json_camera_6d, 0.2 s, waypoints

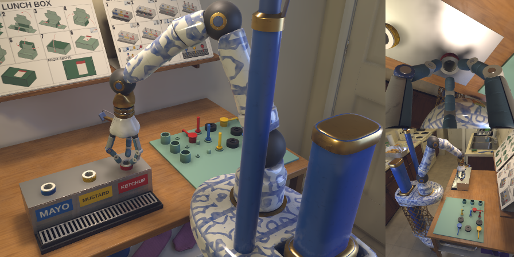R -206 90 1182, -4 88 48, 89 -19 43, 31, tips 0 -24 146, 21 12 146, -20 12 147. Base. Camera 790, 2 -88 -47
{"arm": {"position": [-0.206, 0.090, 1.182], "rotation": [-0.462, -0.440, 0.770, 0.886, -0.186, 0.425], "gripper": 0.031, "thumb": [0.000, -0.024, 0.146], "index": [0.021, 0.012, 0.146], "middle": [-0.020, 0.012, 0.147]}, "base": [0.000, 0.000, 0.000]}

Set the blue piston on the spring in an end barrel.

{"arm": {"position": [-0.204, 0.078, 1.177], "rotation": [-0.462, -0.440, 0.770, 0.886, -0.186, 0.425], "gripper": 0.032, "thumb": [0.000, -0.024, 0.147], "index": [0.020, 0.012, 0.146], "middle": [-0.020, 0.012, 0.146]}, "base": [0.000, 0.000, 0.000]}
